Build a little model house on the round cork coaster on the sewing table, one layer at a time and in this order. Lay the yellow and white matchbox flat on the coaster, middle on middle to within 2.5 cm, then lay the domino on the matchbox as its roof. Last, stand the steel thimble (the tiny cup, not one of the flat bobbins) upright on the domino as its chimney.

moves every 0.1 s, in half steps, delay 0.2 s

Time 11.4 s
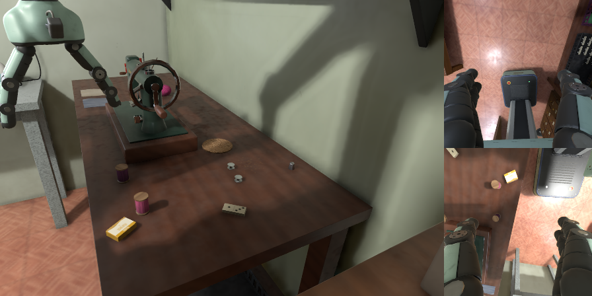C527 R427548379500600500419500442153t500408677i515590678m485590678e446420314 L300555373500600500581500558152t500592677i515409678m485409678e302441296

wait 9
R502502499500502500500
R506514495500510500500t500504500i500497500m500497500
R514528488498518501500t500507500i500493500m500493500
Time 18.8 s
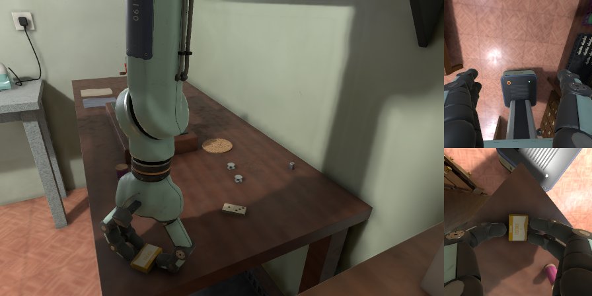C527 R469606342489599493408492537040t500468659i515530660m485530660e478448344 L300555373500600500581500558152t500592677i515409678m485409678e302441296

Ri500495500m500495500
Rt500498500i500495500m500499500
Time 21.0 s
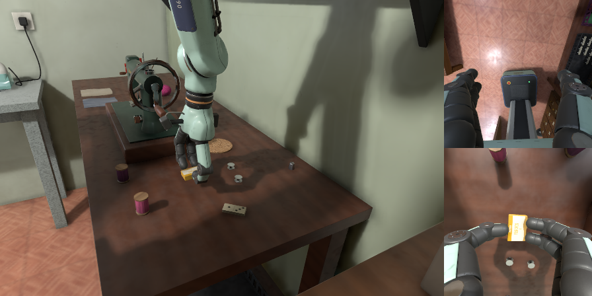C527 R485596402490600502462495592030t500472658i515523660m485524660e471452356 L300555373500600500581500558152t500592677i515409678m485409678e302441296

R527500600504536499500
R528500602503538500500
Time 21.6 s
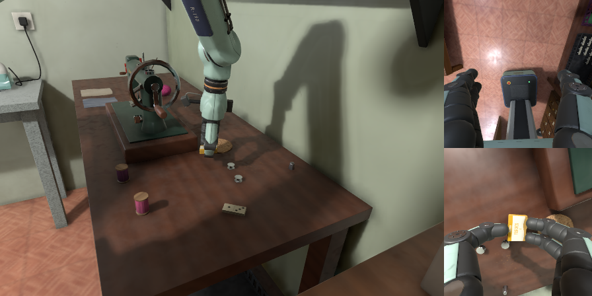C527 R494596434491599506502494600030t500472658i515523660m485524660e470466370 L300555373500600500581500558152t500592677i515409678m485409678e302441296

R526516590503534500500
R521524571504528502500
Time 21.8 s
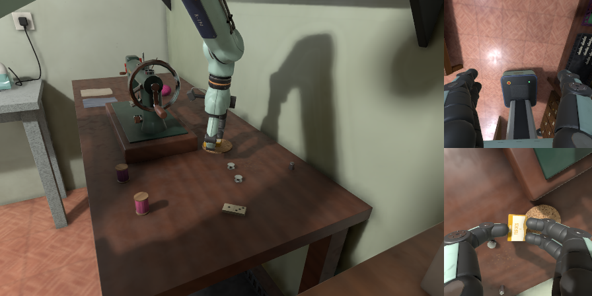C527 R497596444492599508516494598030t500472658i515523660m485524660e469473375 L300555373500600500581500558152t500592677i515409678m485409678e302441296

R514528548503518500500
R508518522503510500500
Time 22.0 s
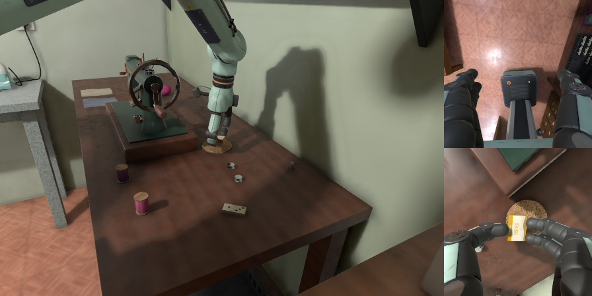C527 R500598454492599509528493596030t500472658i515523660m485524660e468481380 L300555373500600500581500558152t500592677i515409678m485409678e302441296

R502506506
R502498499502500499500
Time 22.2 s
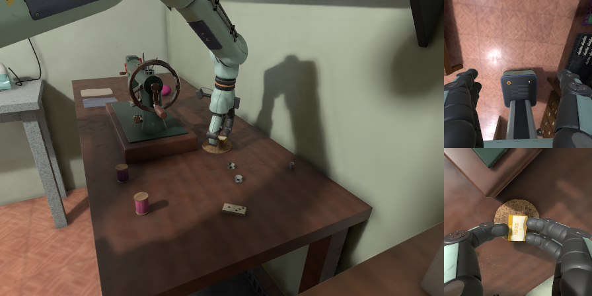C527 R501601458492599510533493594030t500472658i515523660m485524660e468488383 L300555373500600500581500558152t500592677i515409678m485409678e302441296

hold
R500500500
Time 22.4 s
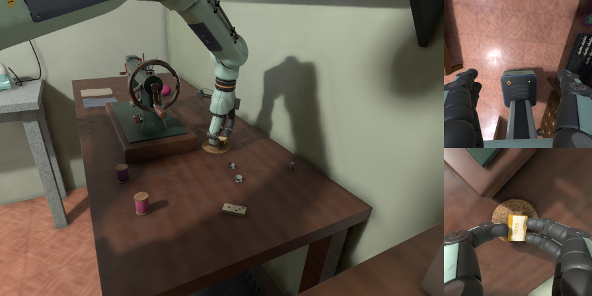C527 R501602458492599511534493594030t500472658i515523660m485524660e468490383 L300555373500600500581500558152t500592677i515409678m485409678e302441296

R499506498t500502500i500499500m500498499
R494514499t500499500i500499500m500499500
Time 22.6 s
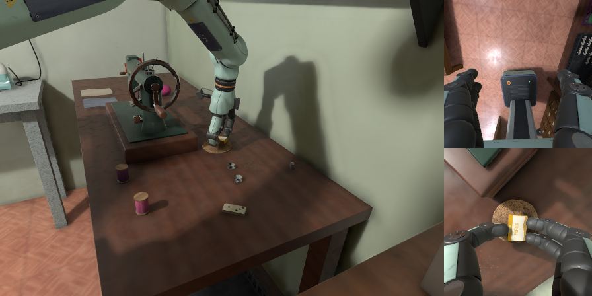C527 R501602458493599511534492594030t500472658i515523660m485524660e468489383 L300555373500600500581500558152t500592677i515409678m485409678e302441296

R493518501i500501500m500501500
R494514502
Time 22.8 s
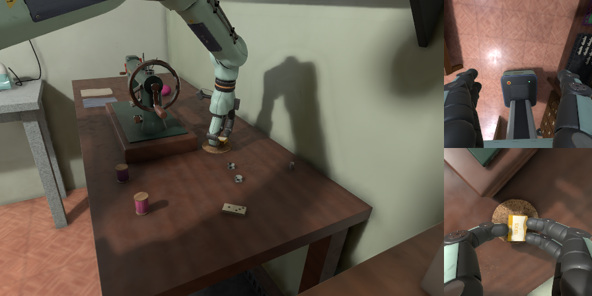C527 R501602458493599511534492594030t500472658i515523660m485525660e468490383 L300555373500600500581500558152t500592677i515409678m485409678e302441296

Rt500499500i500502500m500502500
Rt500499500i500502500m500502500
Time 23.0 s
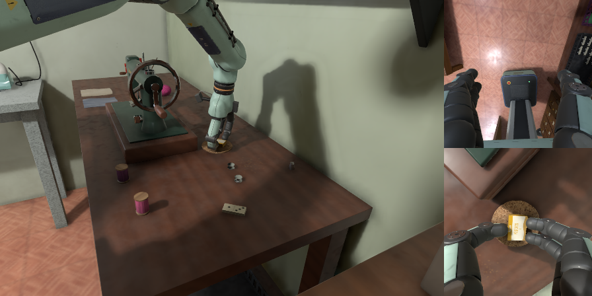C527 R500604458493599511534492594031t500471658i515523660m485525660e468491383 L300555373500600500581500558152t500592677i515409678m485409678e302441296

Rt500494500i500507500m500506500
Ri500509500m500506500
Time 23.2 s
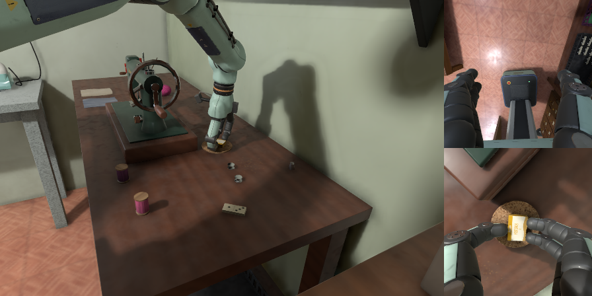C527 R500604458493599511534492594033t500470658i515524659m485526660e467491383 L300555373500600500581500558152t500592677i515409678m485409678e302441296

R502500499t500497500i500506500
hold
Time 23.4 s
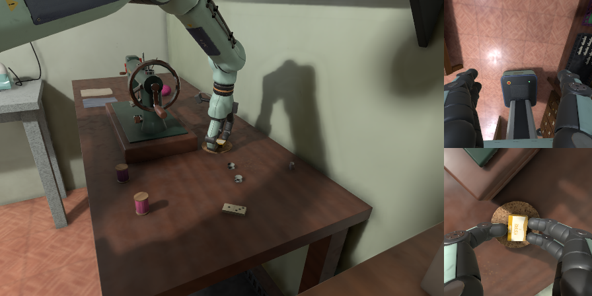C527 R500605458493599511534492594039t500467658i515528660m485529660e467491383 L300555373500600500581500558152t500592677i515409678m485409678e302441296

Rt500501500
R500492500
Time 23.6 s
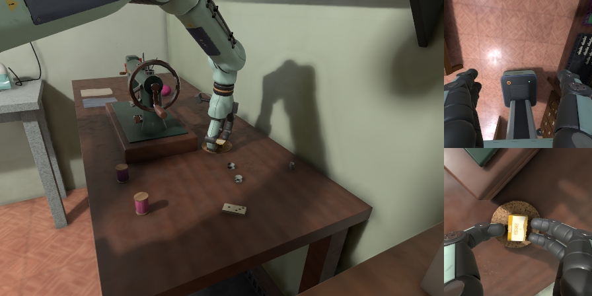C527 R500605458493599511534492594044t500465658i515532660m485532660e467491383 L300555373500600500581500558152t500592677i515409678m485409678e302441296

R500478500
R501464486
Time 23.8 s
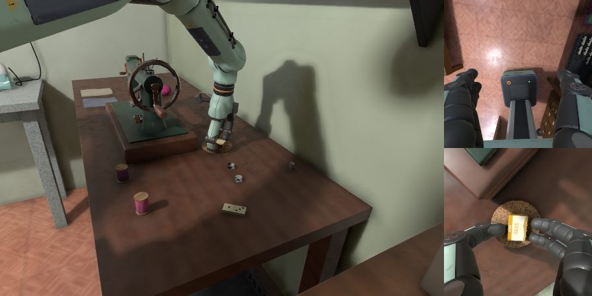C527 R500605458493599511534492594044t500466658i515532660m485532660e468491383 L300555373500600500581500558152t500592677i515409678m485409678e302441296

R502454462499500498500
R507456434498498494500
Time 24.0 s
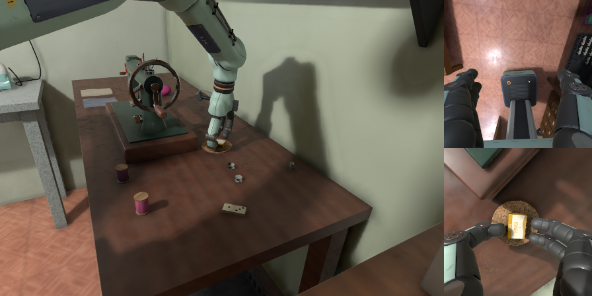C527 R500602458493599511533492594044t500466658i515532660m485532660e467490383 L300555373500600500581500558152t500592677i515409678m485409678e302441296

R511470407496498493500
R513488390495498494500
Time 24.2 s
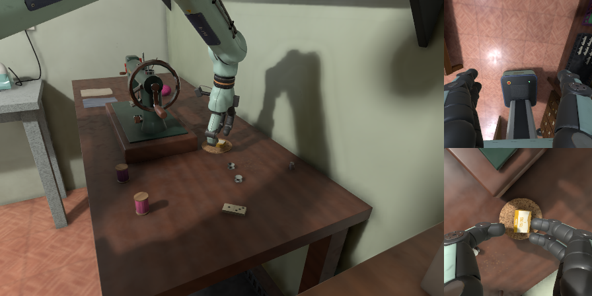C527 R500597453494599511533492594044t500466658i515532660m485532660e467484381 L300555373500600500581500558152t500592677i515409678m485409678e302441296

R513498385496498495500
R514500386495496494500
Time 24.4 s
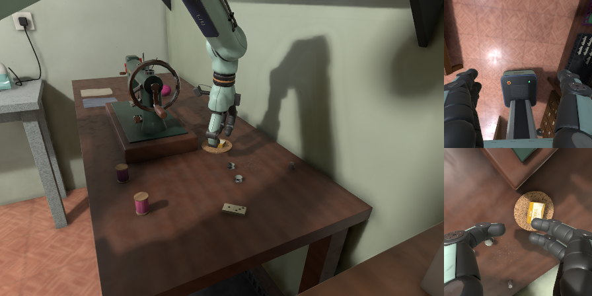C527 R502595443497599510532492594044t500466658i515532660m485532660e467474377 L300555373500600500581500558152t500592677i515409678m485409678e302441296

R514498386495496494500
R513500385493498495500
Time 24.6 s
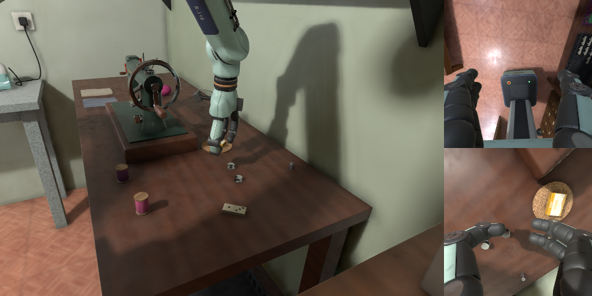C527 R503595431499600509531492595044t500466658i515532660m485532660e468467371 L300555373500600500581500558152t500592677i515409678m485409678e302441296

R513500385493498495500
R514502386495498494500
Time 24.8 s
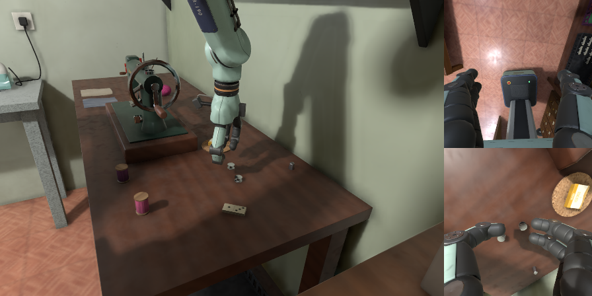C527 R505595419501600507530493595044t500466658i515532660m485532660e469461367 L300555373500600500581500558152t500592677i515409678m485409678e302441296

R513502388495498494500
R513510390495498494500
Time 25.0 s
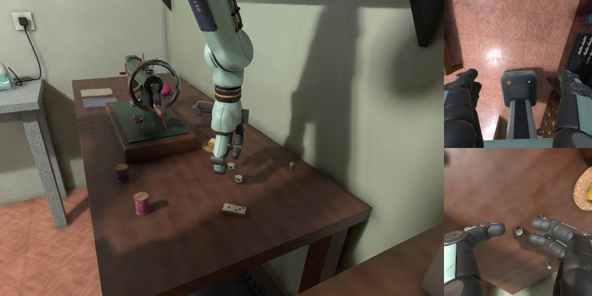C527 R506595407503600505529494596044t500466658i515532660m485532660e469456362 L300555373500600500581500558152t500592677i515409678m485409678e302441296

R512524396495498494500
R510534416496498495500
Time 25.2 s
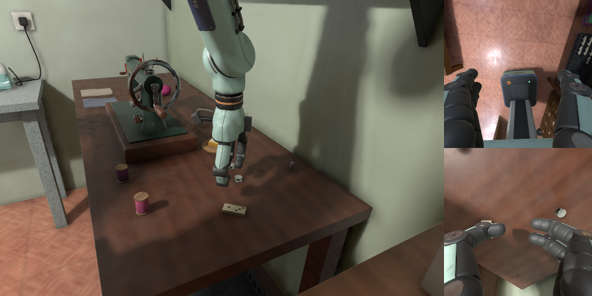C527 R508595395505600504528494596044t500466658i515532660m485532660e470452358 L300555373500600500581500558152t500592677i515409678m485409678e302441296

R507536440495498497500
R503528466
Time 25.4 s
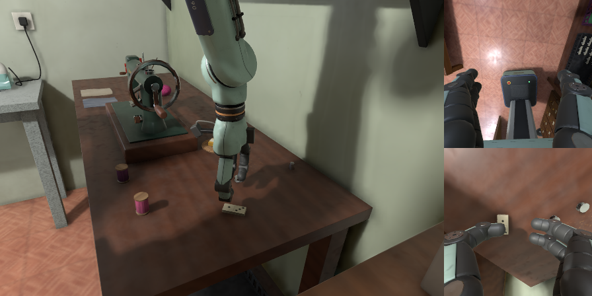C527 R509598384507600503527495596044t500466658i515532660m485532660e471451355 L300555373500600500581500558152t500592677i515409678m485409678e302441296

R501514486
R500504497
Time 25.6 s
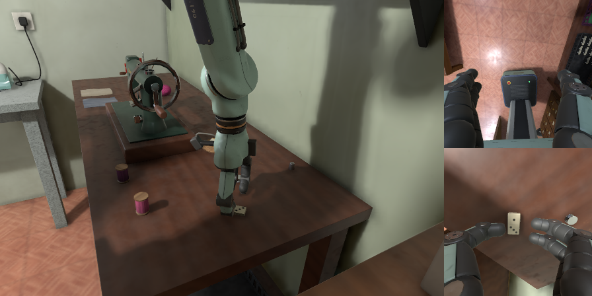C527 R510602379508600502526496596044t500466658i515532660m485532660e473452354 L300555373500600500581500558152t500592677i515409678m485409678e302441296

hold
hold
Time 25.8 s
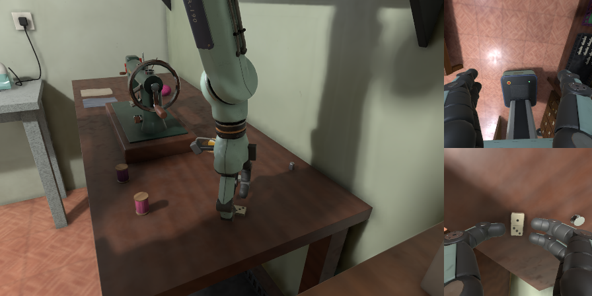C527 R510603378508600501527497596044t500466658i515532660m485532660e474453355 L300555373500600500581500558152t500592677i515409678m485409678e302441296

R500510500t500503501i500499501m500498500
R502518499t500506501i500495501m500495500
R502520499t500506500i500495500m500495500
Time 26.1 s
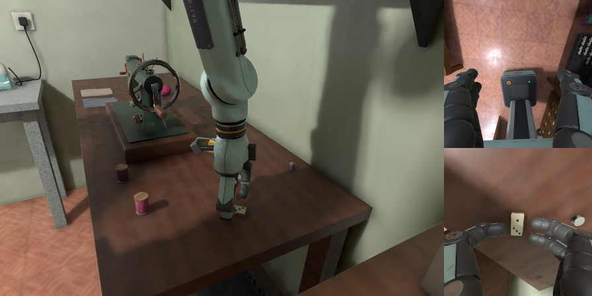C527 R510603378508600501527497596044t500466658i515532660m485532660e474453355 L300555373500600500581500558152t500592677i515409678m485409678e302441296

R500514500i500495500m500495500
Rt500503500i500495500m500495500
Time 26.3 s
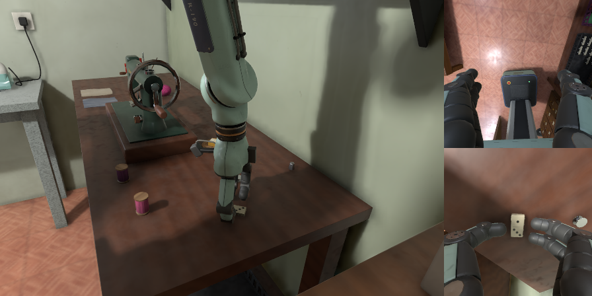C527 R510605378508600501527497596040t500469659i515531660m485530660e475455356 L300555373500600500581500558152t500592677i515409678m485409678e302441296

R500502500t500502500i500495500m500495500
Rt500502500i500495500m500495500
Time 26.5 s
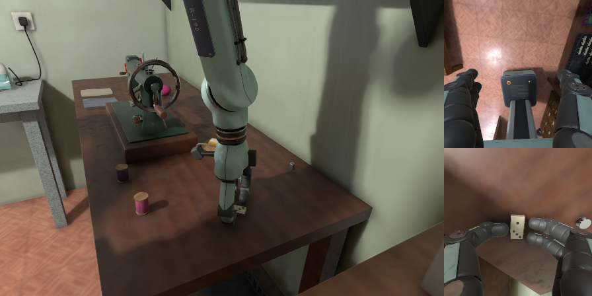C527 R510607378508600501527497596033t500472659i515528660m485527660e475456356 L300555373500600500581500558152t500592677i515409678m485409678e302441296

Rt500503500i500495500m500495500
Rt500503500i500495500m500495500
